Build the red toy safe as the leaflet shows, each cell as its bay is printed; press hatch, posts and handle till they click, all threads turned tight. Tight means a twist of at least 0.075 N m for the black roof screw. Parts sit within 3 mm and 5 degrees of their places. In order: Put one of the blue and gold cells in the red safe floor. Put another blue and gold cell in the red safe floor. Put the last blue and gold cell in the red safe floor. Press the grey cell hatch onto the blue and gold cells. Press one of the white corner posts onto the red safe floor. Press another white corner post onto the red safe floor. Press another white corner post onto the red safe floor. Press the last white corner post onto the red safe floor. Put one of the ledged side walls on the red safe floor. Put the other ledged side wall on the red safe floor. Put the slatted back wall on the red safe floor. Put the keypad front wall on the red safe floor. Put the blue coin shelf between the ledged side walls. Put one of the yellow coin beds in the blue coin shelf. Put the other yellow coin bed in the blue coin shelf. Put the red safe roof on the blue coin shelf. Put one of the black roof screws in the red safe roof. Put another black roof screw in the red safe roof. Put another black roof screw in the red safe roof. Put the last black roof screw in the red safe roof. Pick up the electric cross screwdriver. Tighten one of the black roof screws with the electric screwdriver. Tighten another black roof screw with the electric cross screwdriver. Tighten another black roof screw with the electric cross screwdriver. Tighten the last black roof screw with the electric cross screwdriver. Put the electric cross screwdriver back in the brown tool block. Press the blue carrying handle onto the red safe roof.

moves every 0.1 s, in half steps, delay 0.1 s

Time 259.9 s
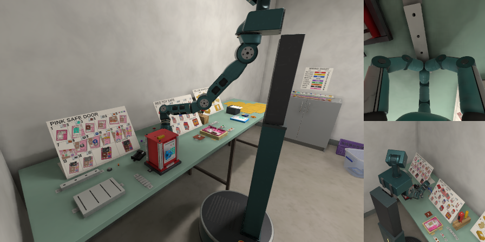C520 R473636493500600500488500599004t500489634i509505635m491505635e533560499

R500486500
R500480500i492496494m507496494
R500468500t500505497m508496494
R496458501
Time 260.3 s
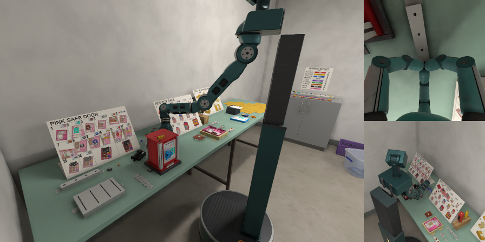C520 R473633493500600500488500599004t500489635i509505635m491505635e534560499

R472458504
R449466506
R439474504
R447482499
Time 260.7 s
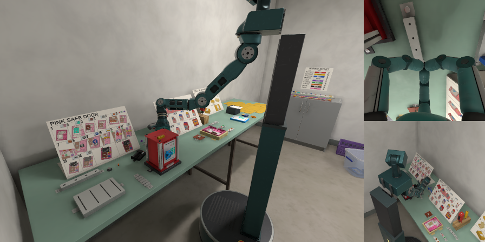C520 R466624493500600500488500599004t500489635i509505635m492505635e530557499

R468488496
hold
hold
hold
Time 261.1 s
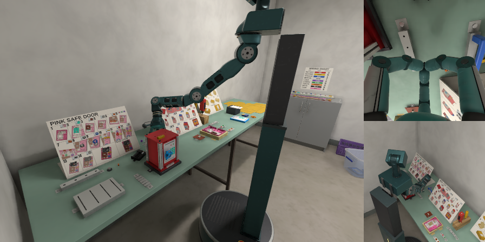C520 R460623493500600500488500599004t500489635i509505635m492505635e522549500

R500500502
R500492502e500490500
R500474500e500474500
R500458500e500460500
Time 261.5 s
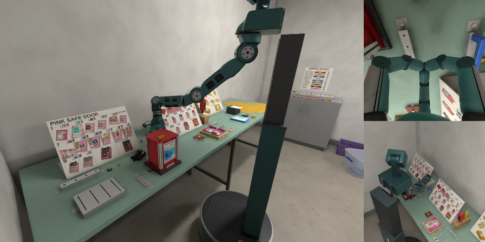C520 R460621493500600500488500599004t500489635i509505635m492505635e522549500

R502448500e502458500
R502446500e502458500
R500450500e502456500
R498458500e498456500
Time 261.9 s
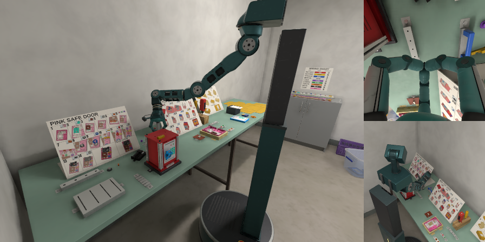C520 R461610493500600500488500599004t500489635i509505635m492505635e522540500

R500470500e496454501
hold
hold
hold
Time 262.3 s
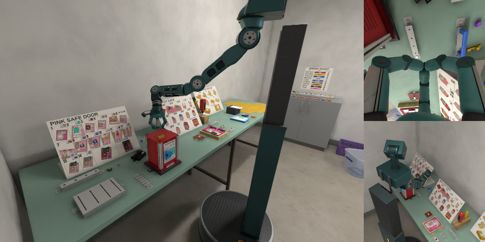C520 R461605493500600500488500599004t500489635i509505635m492505635e522532500

hold
hold
R507478487500502500500
R517454473500506500500
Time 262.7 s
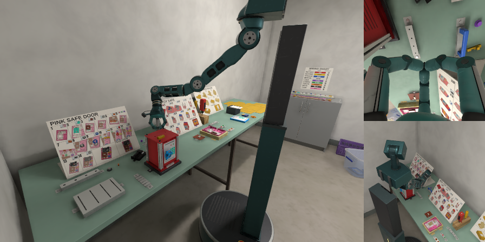C520 R461605493500600500488500599004t500489635i509505635m492505635e522532500

R528432460498508500500
R538422447498510500500
R547432435499510498500
R553452425500510498500
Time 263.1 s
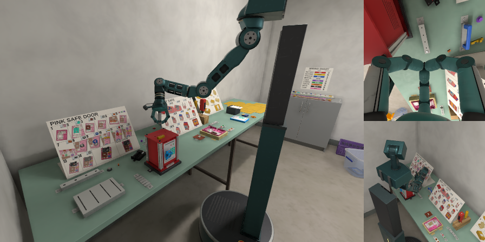C520 R467591484499600499494501600004t500489635i509505635m492505635e530540496

R563474412500510498500
R570488400500510498500
R573496396500510498500
R569500404502508499500
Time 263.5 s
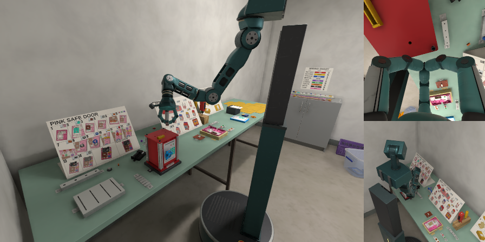C520 R480586465500600500501500600004t500489635i509505635m492505635e542548488

R553508427500506500500
R534514453
R516518477498502500500
R504516493
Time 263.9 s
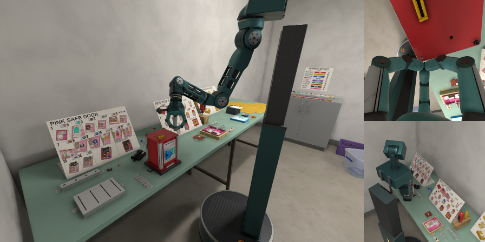C520 R491587451500600501505499600004t500489635i509505635m492505635e551553483

R502512500m508497494
hold
hold
hold
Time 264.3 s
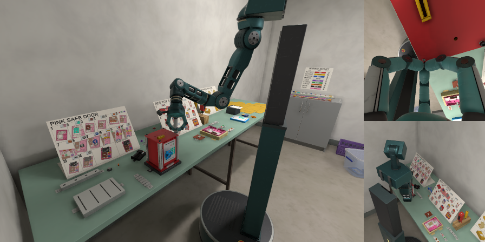C520 R491589451500600500506500600004t500489635i509505635m492505635e553553483

R500504500m508497494
R502510500m508497494
R502512500m508497494
R500512500t500505496m508497494
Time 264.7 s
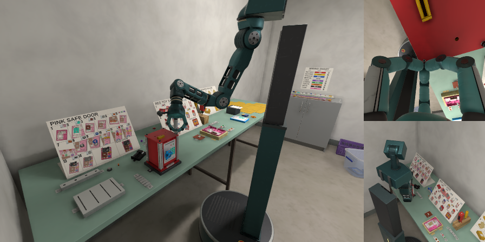C520 R491591451500600500506500600004t500489635i509505635m492505635e553553483

R500512500m508497494
R500510500i492496494m508497495
R500506500i492496494m508497495
Ri491496494m508497495
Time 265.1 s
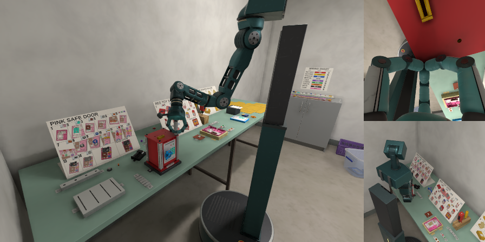C520 R491593451500600500506500600004t500489635i509505635m491505635e554554483

Ri491496494m508497495
Ri491496494m508497495
Rt500504498i493497495m506498496
R500500500t500501499i498499498m502499498
R500498500t500499500i501500500m499500500
R500496500t500498500i501501500m499501500
R500494500t500497500i502501500m498501500
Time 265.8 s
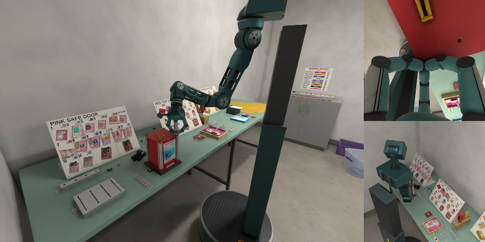C520 R491593451500600500506500600004t500489635i509505635m491505635e554554483

R500486500t500495501i505503501m495503501
R500480500m495503501
R500484500t500497501i504502501
Rm498501501
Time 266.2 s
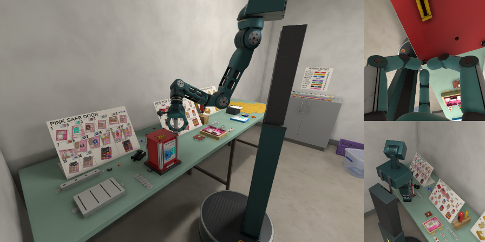C520 R491590451500600500506500600014t500484636i513508636m487508636e553553483

Rm499501501
hold
R500498500
R500482500
R500468498
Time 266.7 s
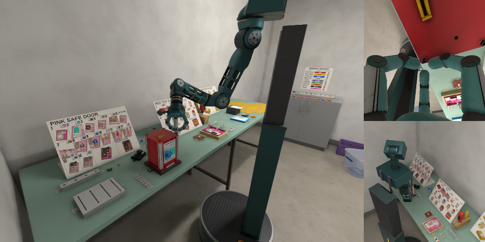C520 R491589451500600500506500600017t500483636i514508636m485508636e553553483

R500474498
hold
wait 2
Rt500497503i503502503m497502503
Rt500483512i515509512m485508512
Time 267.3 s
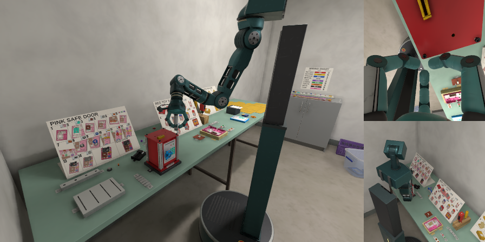C520 R491585451500600500506500600017t500483636i514508636m485508636e551553482

Rt500464518i536521519m464521518
Rt500445514i550529514m450529514
Rt500453505i545526504m455526504
Rt500467498
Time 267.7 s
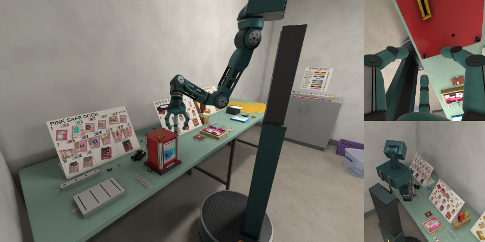C520 R491585451500600500506500600088t500449654i546526655m454526655e551553482

hold
hold
hold
hold
